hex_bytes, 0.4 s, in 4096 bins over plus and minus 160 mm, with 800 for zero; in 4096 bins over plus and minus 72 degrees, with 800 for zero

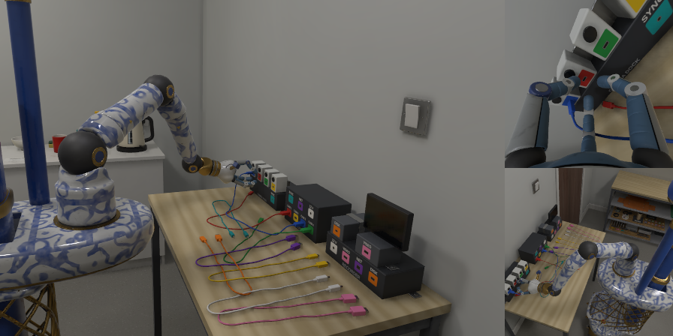R 18 464 1508, 88 30 36, -27 96 -11, 31, tips 0 -23 146, 21 11 146, -20 11 146. Base. Camera 547, 1 27 96, 100 -4 0

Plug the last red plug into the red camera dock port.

82B7797106C37D37E5DA080083E8027C67E98008367E8801800800800
